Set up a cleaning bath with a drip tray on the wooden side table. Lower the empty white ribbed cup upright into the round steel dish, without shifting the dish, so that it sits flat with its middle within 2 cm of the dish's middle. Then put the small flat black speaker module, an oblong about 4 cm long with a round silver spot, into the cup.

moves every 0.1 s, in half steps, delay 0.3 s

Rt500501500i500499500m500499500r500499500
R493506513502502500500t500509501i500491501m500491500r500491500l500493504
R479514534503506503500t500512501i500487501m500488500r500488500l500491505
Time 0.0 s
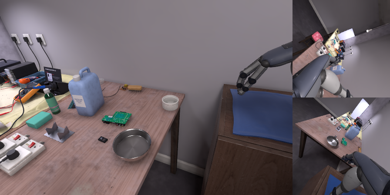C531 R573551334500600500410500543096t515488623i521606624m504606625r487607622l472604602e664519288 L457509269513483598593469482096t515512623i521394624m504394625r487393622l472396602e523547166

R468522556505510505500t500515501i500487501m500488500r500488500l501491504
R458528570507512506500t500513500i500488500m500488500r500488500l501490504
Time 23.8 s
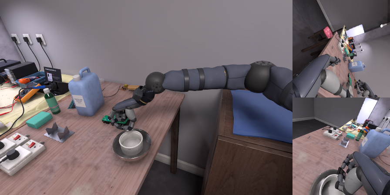C531 R470596358479593470409493541009t517530607i518563608m506544565r490542558l478541553e582551357 L457587269513483598593469482096t515512623i521394624m504394625r487393622l472396602e523625166

R516512494492508498500
R507510496496504499500
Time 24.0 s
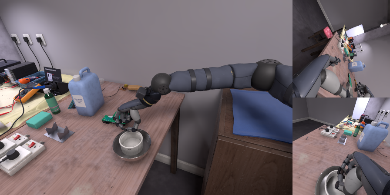C531 R475596356477591465413497549009t517530607i518563608m506544567r490542559l478540554e587550358 L457587269513483598593469482096t515512623i521394624m504394625r487393622l472396602e523625165

hold
hold
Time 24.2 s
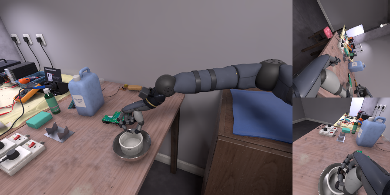C531 R477597355475589462416499554008t517530607i518563608m506544567r490542560l479540555e590550359 L457587269513483598593469482096t515512623i521394624m504394625r487393622l472396602e523625165

hold
R502516500
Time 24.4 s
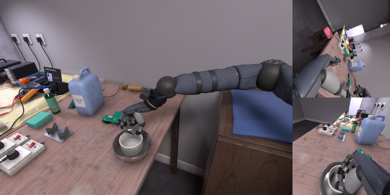C531 R477598354475589462416500555008t517530607i518563608m506543567r490542560l479540555e591551359 L457587269513483598593469482096t515512623i521394624m504394625r487393622l472396602e523625166

R502530500
R502534500
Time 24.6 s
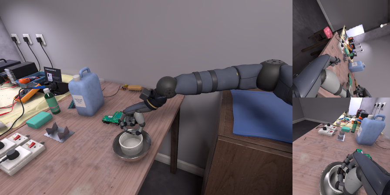C531 R477598354475589461416500555008t517530607i518563608m506543567r490542560l479540555e591551359 L457587269513483598593469482096t515512623i521394624m504394625r487393622l472396602e523625166

R500528500
R500522500
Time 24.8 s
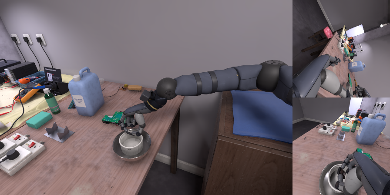C531 R478601354475589461416500554008t517530607i518563608m506543567r490542560l479540555e591551359 L457587268513483598593469482096t515512623i521394624m504394625r487393622l472396602e523625166

R500514500
hold
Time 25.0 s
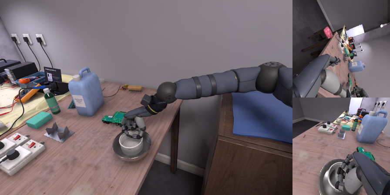C531 R478604354475589461416500554008t517530607i518563608m506543567r490542560l479540555e591552359 L457587269513483598593469482096t515512623i521394624m504394625r487393622l472396602e523625166

R500502500
hold
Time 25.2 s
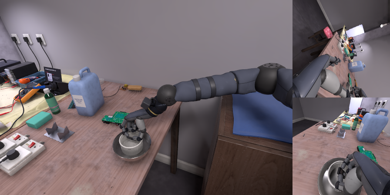C531 R478606354475589461416500554008t517530607i518563608m506543567r490542560l479540555e590553359 L457587269513483598593469482096t515512623i521394624m504394625r487393622l472396602e523625166

hold
Rt500501500i500498499
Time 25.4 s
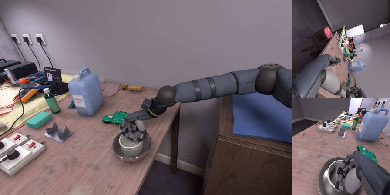C531 R478607354475589461416500554008t517530607i518563608m506543567r490542560l479540555e590554359 L457587269513483598593469482096t515512623i521394624m504394625r487393622l472396602e523625166

Rt500499500i500499500
Rt500498500i500501500
Rt500497501i500503500
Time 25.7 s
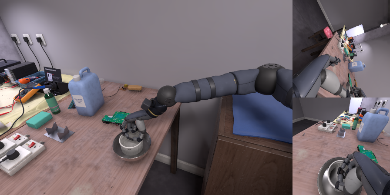C531 R478607354475589461416500554008t517530607i518563608m506543567r490542560l479540555e590554359 L457587269513483598593469482096t515512623i521394624m504394625r487393622l472396602e523625166

Rt500496501i500505500
Rt500497500m500500502r500500501l500500501
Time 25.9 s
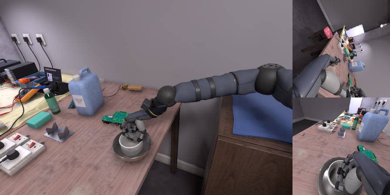C531 R478607354475589461416500554009t517529607i518563608m506543567r490542560l479540555e590554359 L457587269513483598593469482096t515512623i521394624m504394625r487393622l472396602e523625166

Rt500499499m500500504r500499503l500500502
Rm500500505r500498503l500500503
